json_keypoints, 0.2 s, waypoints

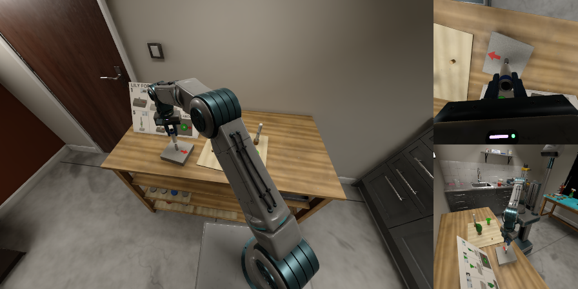R 534 423 982, 0 -1 -100, -17 99 -1, 24. Camera 2 157 1520, 66 6 -75, 9 -100 0
{"arm": {"points": [533.1, 424.0, 1101.5, 537.4, 401.0, 981.8, 529.9, 444.3, 981.3]}}

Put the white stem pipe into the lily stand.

{"arm": {"points": [531.9, 423.8, 1098.0, 535.7, 406.9, 978.2, 530.3, 438.1, 977.8]}}
